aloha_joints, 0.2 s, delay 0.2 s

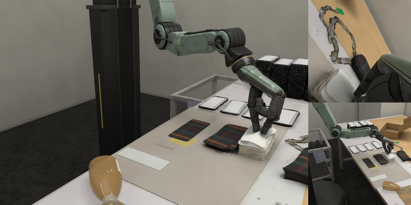R joints 26 17 83 3 -57 -38, 657 -282 60, 4 -38 -92, 100 7 2, 0, tips 19 47 150, 22 67 151, 8 53 82, -14 49 74. Torso joints 683. Camera 825 -1025 380, -54 77 -33, 82 58 0
[0.460, 0.297, 1.443, 0.053, -0.987, -0.667, 0.00, 0.019, 0.047, 0.150, 0.022, 0.067, 0.151, 0.008, 0.053, 0.082, -0.014, 0.049, 0.074, 0.683]

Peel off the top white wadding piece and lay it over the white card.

[0.460, 0.304, 1.520, 0.049, -1.071, -0.661, 0.00, 0.020, 0.056, 0.147, 0.024, 0.058, 0.148, 0.008, 0.053, 0.081, -0.014, 0.049, 0.072, 0.683]
